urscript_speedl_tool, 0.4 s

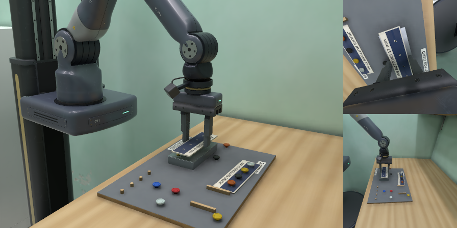R 67 302 782, 1 100 0, -86 1 51, 47. Camera 355, 0 29 96, 100 -2 0

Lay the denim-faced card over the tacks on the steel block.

speedl(in_tool([0.012, 0.021, 0.001, 0.00, 0.00, 0.02]), a=5)
rq_move(151)
